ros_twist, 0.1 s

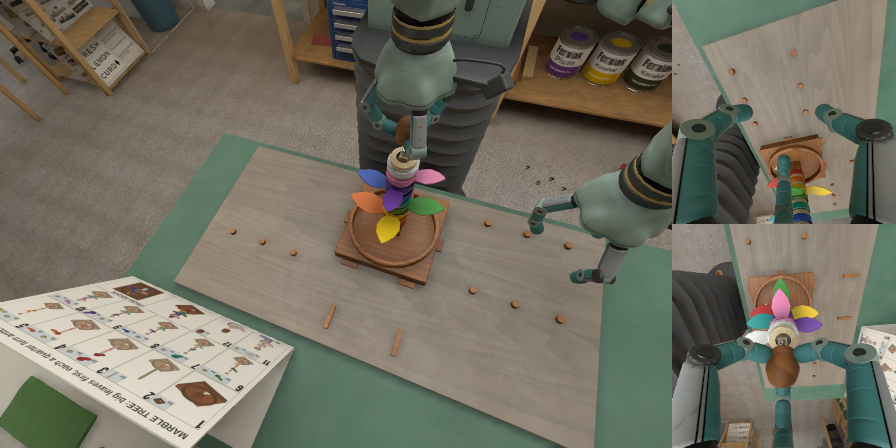R 408 32 318, 1 0 -100, 82 -57 1, 26, tips 0 -22 131, 18 9 132, -18 9 131. L 437 300 211, 0 0 -100, 97 26 0, 80, tips 0 48 147, 41 -24 147, -42 -24 146. Base. Camera 734 94 684, -40 -25 -88, -37 92 -10

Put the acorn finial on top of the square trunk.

right_twist: {linear: {x: -0.002, y: -0.002, z: -0.025}, angular: {x: 0.00, y: 0.00, z: 0.00}}
right_gripper: {position: 0.011}
right_thumb: {thumb_x: 0.000, thumb_y: 0.000, thumb_z: 0.000}
right_index: {index_x: 0.000, index_y: 0.000, index_z: 0.000}
right_middle: {middle_x: 0.000, middle_y: 0.000, middle_z: 0.000}
left_twist: {linear: {x: 0.000, y: 0.000, z: 0.000}, angular: {x: 0.00, y: 0.00, z: 0.00}}
left_gripper: {position: 0.080}
left_thumb: {thumb_x: 0.000, thumb_y: 0.000, thumb_z: 0.000}
left_index: {index_x: 0.000, index_y: 0.000, index_z: 0.000}
left_middle: {middle_x: 0.000, middle_y: 0.000, middle_z: 0.000}
cmd_vel: {linear: {x: 0.000, y: 0.000}, angular: {z: 0.00}}
